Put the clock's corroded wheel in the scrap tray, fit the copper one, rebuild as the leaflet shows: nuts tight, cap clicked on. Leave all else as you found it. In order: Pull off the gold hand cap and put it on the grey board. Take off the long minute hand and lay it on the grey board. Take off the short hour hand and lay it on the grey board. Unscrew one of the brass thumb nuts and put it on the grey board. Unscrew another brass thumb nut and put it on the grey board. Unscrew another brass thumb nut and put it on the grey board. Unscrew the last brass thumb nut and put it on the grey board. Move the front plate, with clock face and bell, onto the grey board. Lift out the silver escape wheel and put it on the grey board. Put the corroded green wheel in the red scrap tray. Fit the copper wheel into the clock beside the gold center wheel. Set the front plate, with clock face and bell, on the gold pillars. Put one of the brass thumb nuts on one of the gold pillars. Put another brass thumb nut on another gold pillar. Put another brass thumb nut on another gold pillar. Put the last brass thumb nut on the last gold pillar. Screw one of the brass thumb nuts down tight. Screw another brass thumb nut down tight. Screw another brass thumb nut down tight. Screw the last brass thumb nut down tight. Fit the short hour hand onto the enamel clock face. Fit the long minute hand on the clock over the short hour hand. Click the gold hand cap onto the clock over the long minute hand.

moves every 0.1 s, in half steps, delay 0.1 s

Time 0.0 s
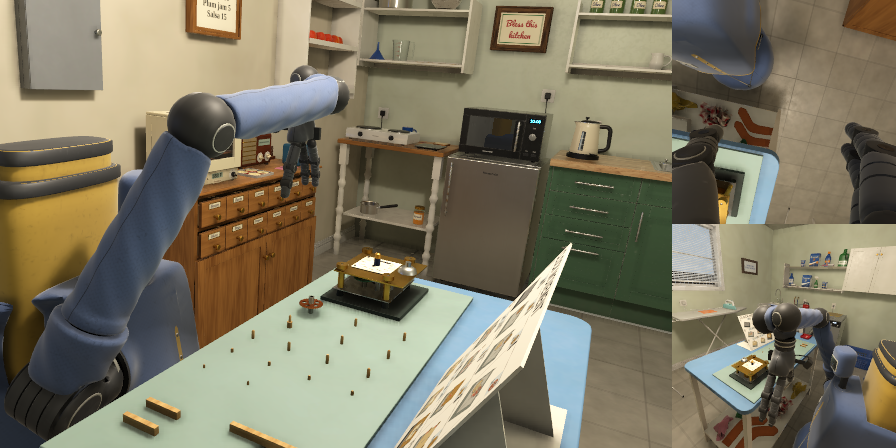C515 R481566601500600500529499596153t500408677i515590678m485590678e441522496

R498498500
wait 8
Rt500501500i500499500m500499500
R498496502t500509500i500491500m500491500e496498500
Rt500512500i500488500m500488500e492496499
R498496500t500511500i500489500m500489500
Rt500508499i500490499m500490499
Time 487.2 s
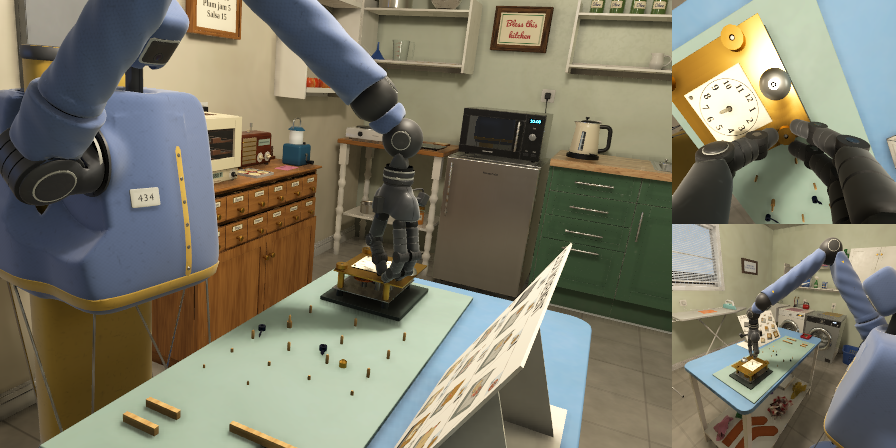C515 R536587509500600500537500407013t500482677i515517678m485517678e440440481

R501498502497604499500
R501498502497606499500e513526454
R499498503498606501500
R498498501498606501500
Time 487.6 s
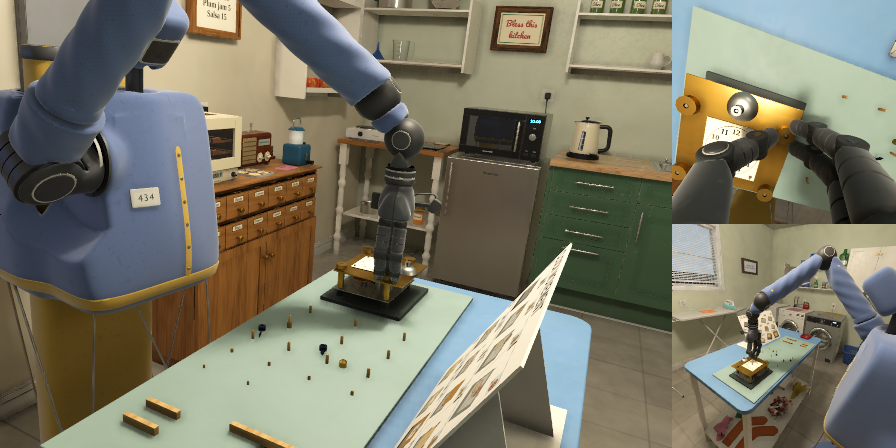C515 R536587509500600500460500408012t500482677i515516677m485516678e442445471

R500498500497604499500e514532458
R498498501497604499500
R498498501498604501500e515534460
R498498501500604500500
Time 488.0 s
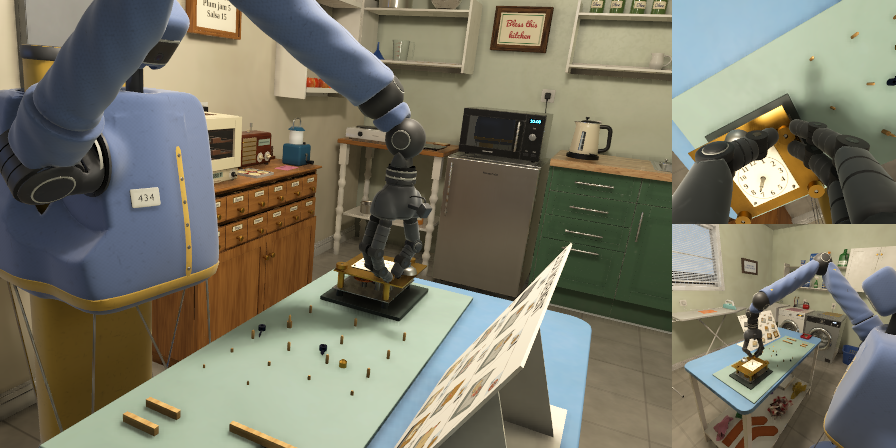C515 R536587508500600500411500455012t500481677i515516677m485516677e444450463

R498498501498604501500
R498498501498602501500e516534469
R497498502498602501500
R497498502498600501500
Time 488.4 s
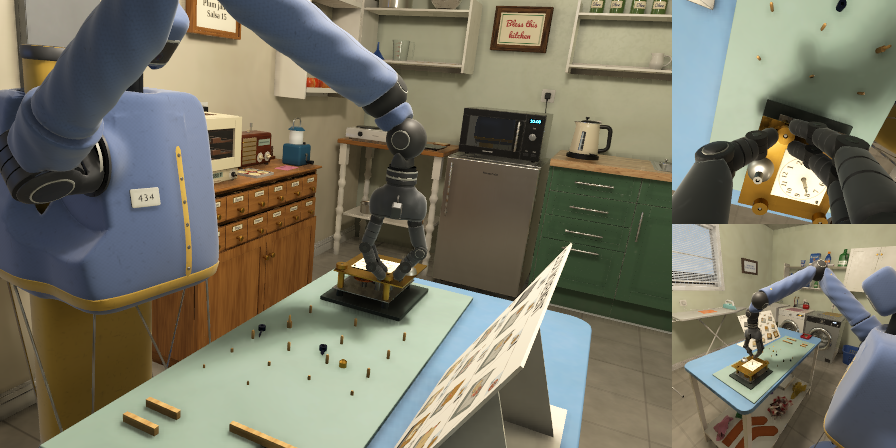C515 R536587508500600500408500540012t500481677i515516677m485516677e447459453

R497498502498598501500e513536473
R498498504498600501500i500498500m500497500
R498498504498600501500e513534475
R498498504500600500500
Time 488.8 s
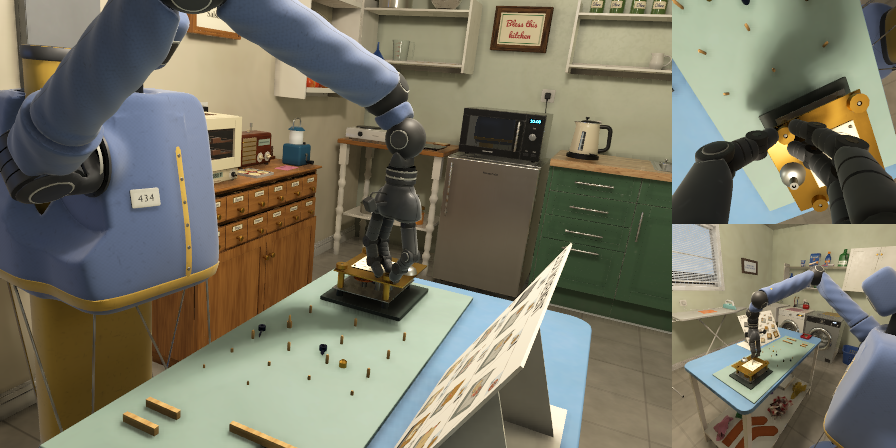C515 R536587507500600501461499592012t500482677i515515677m485516678e449467446

R496500505500598500500t500509497i500497499m500496498
R496500505498600501500t500507498i500498500e513534480
R499500506498600501500t500505498i500499500m500498499
R500500507498600501500e514532484
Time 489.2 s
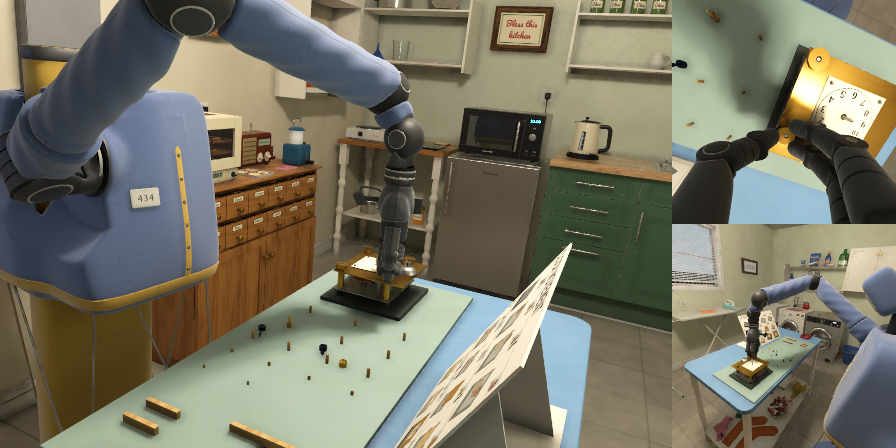C515 R535587507500600501524499597011t500483676i515516678m485516678e450472442

R499500506500598500500
R499500506499596498500
R499500506500594500500t500502500i500499500m500499500e511528488
R502500506500594500500t500499500i500501500m500501500
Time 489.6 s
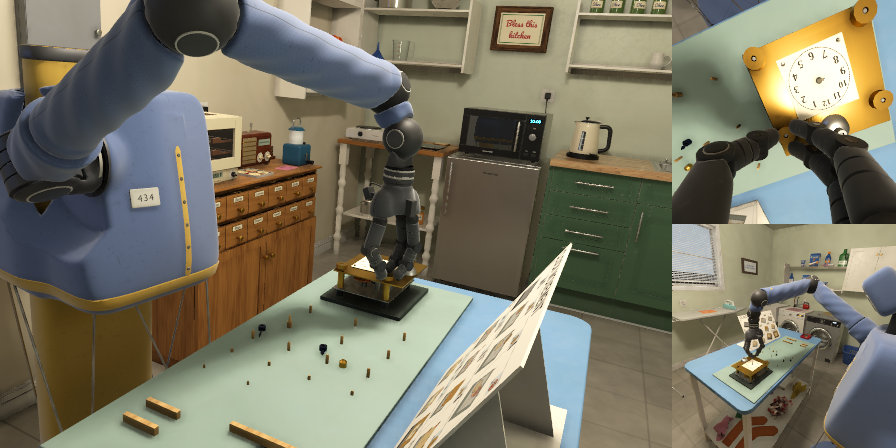C515 R535587508501600501584499555011t500483676i515516678m485516678e452479438

R502498506500576500500t500498500i500502500m500502500e508518495
R500498504500532500500t500497500i500504500m500503500e500498504
R499496503500484500500t500496500i500505500m500505500e490468518
R499494503500444500500t500494500i500506500m500506500e488458522
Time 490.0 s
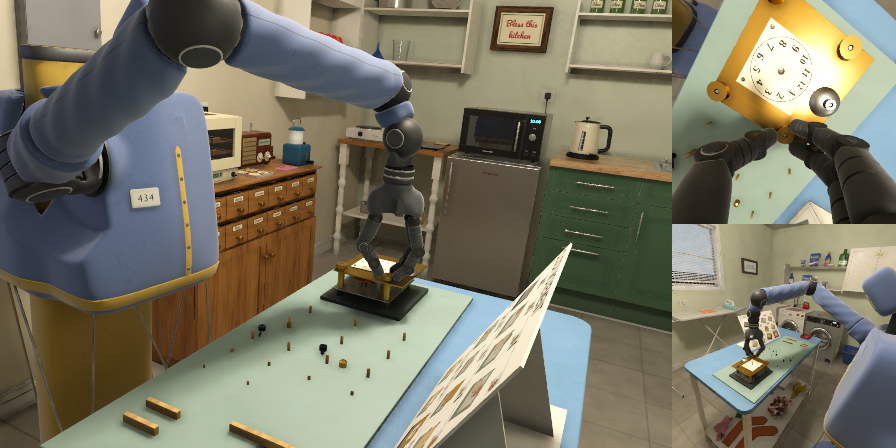C515 R535587508500600501600500507015t500480676i515517678m485518678e453481437

R499492503500420500500i500505500
R501496502500408500500e492474517
R500498500500404500500
R498498501500406500500e490474518
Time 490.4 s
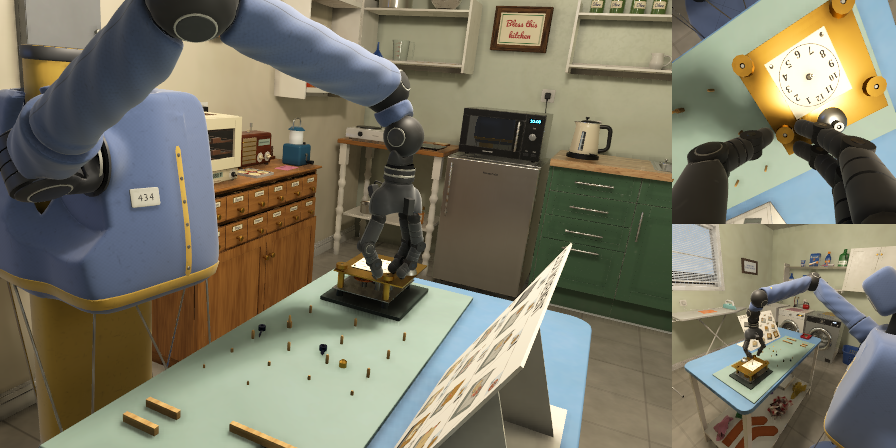C515 R535586508500600500582500558026t500474677i515523678m485523678e451472442

R501498502502412499500
R501496502502414499500
R501498502500410500500
R501498502500404500500
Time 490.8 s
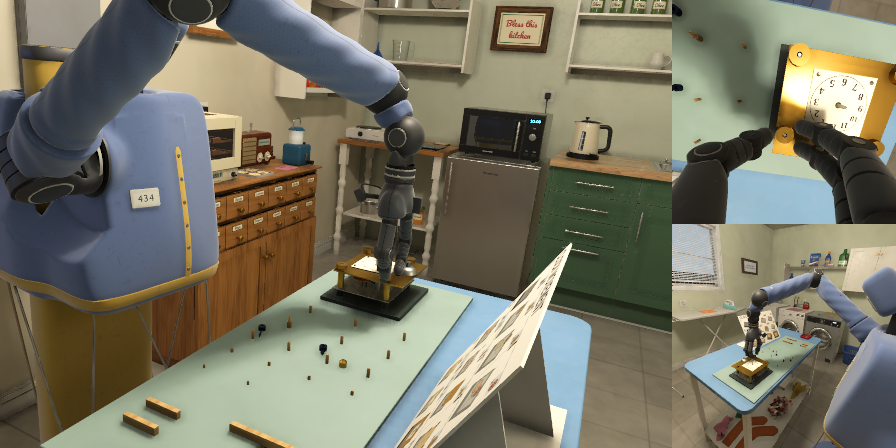C515 R535586508500600501527499596027t500474677i515524678m485524678e449467445

R502498503500402500500
R500498504500402500500
R500498504500400500500e493470530
R499498503500398500500
